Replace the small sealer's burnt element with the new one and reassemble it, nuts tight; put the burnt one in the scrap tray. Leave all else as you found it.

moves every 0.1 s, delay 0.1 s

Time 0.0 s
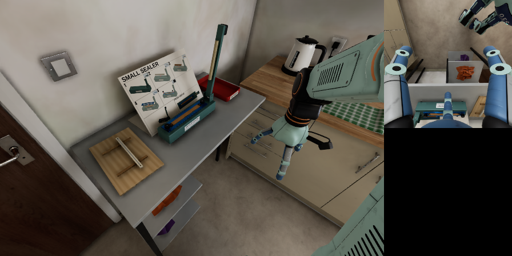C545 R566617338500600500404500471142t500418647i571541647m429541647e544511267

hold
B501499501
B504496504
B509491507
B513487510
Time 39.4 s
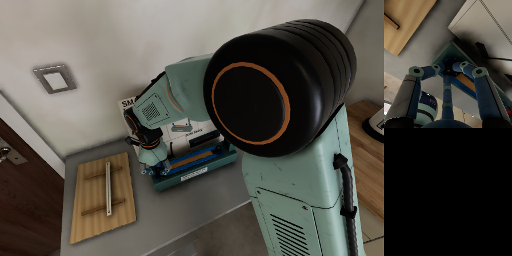C545 R467638338500600500581500559019t500484646i515510646m484507646e516523289

R500498500500457500500
R501498500500450500500
R501498500500451500500
R500498500500450500500
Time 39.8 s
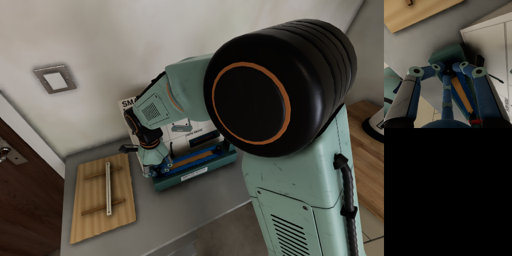C545 R467638338500600500541500591019t500484646i514510646m483507646e516523289

R500498500500449500500
R501498500500449500500
R501498500500450500500
R500498500500449500500
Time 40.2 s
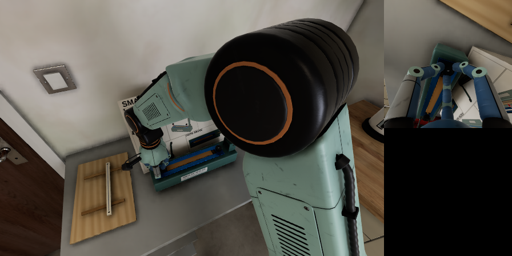C545 R467638338500600500467500595019t500484646i514510646m483507646e516523289

R500498500500450499500i484488490m519493490
R500498500500450499500
R500498500500449500500
R500498501500450500500
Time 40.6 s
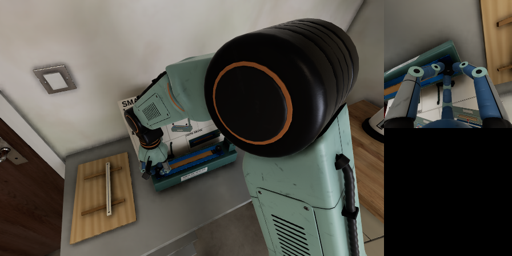C545 R468638338500600500411500545019t500484646i514510646m483507646e516523289

R500498500500450500500
R499498500500450500500
R499498500500449500500
R500498500500450500500
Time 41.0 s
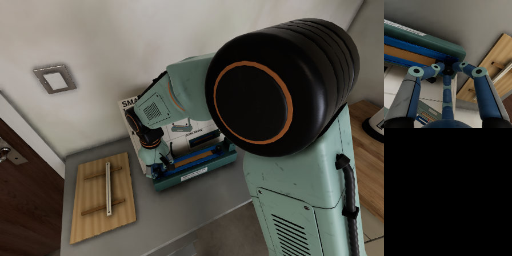C545 R468638339500600500405500470019t500484646i515510646m484507646e516523289

R500498500500449500500
R499498500500449500500
R499498500500450500500
R499498500500450500500
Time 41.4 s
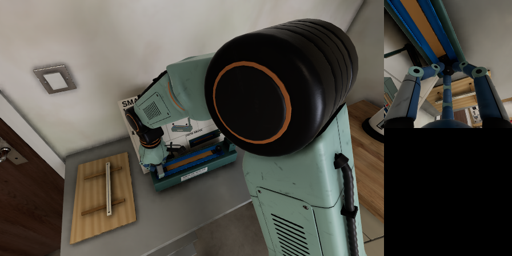C545 R467638339500600500453500412019t500483646i515510647m484507646e516523289

R499498499500450500500
R500498499500449500500
R500498499500453500500
R500498499500471500500
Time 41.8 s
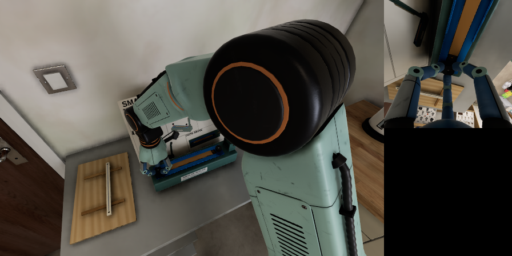C545 R467638339500600500528500404019t500483646i515510647m484507646e516523289

hold
R500498500
hold
Rt500511495i487492493m513494493
Rt500504498i495497498m505498498
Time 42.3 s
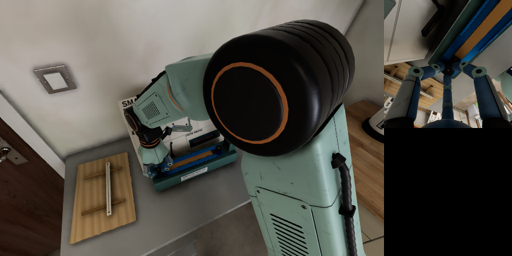C545 R467638339500600500551500414019t500483647i515510647m484508646e516524290

Rt500499500i501500500m499500500
Rt500497500i503501500m497501500
Rt500495500i504502500m496502500
Rt500494500i504502499m496504500
Rt500496500m498503500
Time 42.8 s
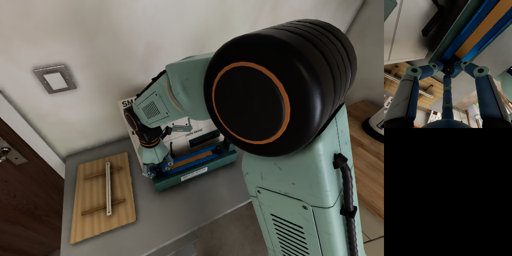C545 R467638339500600500551500414027t500479647i519511647m481509646e516523289

Ri501500500
R500500500500504500500
R500501500500523500500
R500501500501543500500
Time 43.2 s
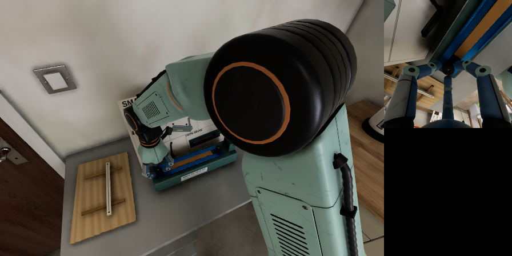C545 R467638339500600500544500410032t500476647i521512647m479512646e516523289

R501501500500552500500
R501500500500553500500
R500500500500553500500
R500500499500553500500
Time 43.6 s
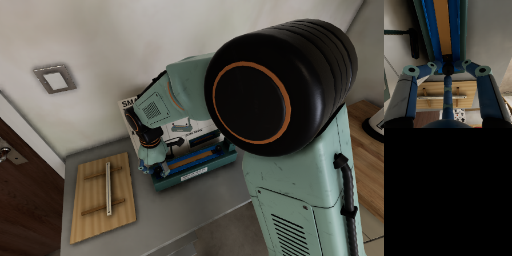C545 R467638339500600500468500405031t500476647i521512647m479512646e516523289

R500500499500553500500
R500500500500554500500
R500500500500553500500
R500500500500555500500
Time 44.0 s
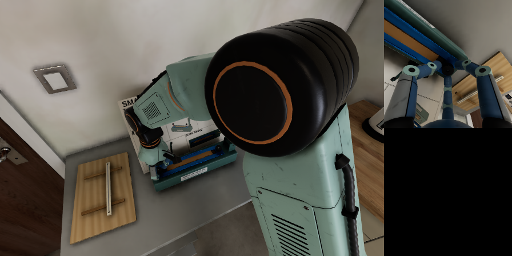C545 R467638339500600500409500458031t500476647i521512647m479512646e516523289

R500500500500555500500
R500500500500554500500
R500500500500553500500
R500500499500554500500
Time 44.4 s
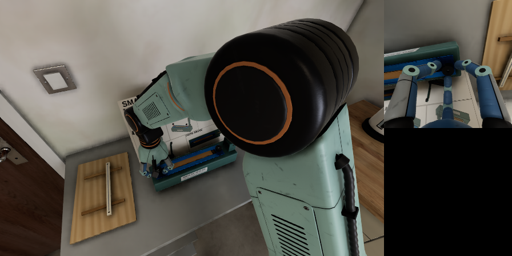C545 R467638338500600500408500539031t500476647i521512647m479512646e516523289

R500500499500554500500
R500500500500554500500
R500500500500553500500
R499500500500553500500
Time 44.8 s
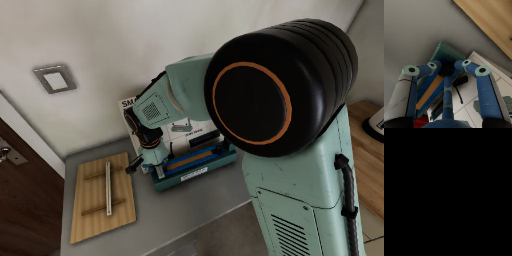C545 R467638338500600500466500594031t500476647i521512647m479512646e516523289

R499500500500554500500
R500500500500554500500
R500500500501554500500
R500499500501554500500
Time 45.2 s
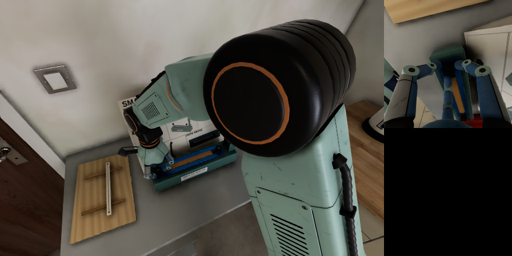C545 R467638338500600500546500589031t500476647i521512647m479512646e516523289

R500499500500553500500
R500500501500553500500
R500501501500554500500
R500500500501554500500t500505500i495497500m504498500
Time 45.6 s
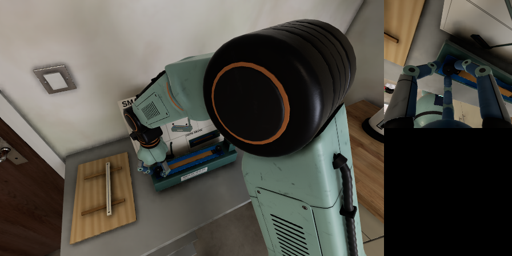C545 R467638339500600500596500527031t500476647i521512647m479512646e516523289

R500500500501554500500
R500500500500550500500t500505500i495497500m504498500
R500500500500531500500t500505500m504498500
R500500500500507500500t500505500i499500499m504498500
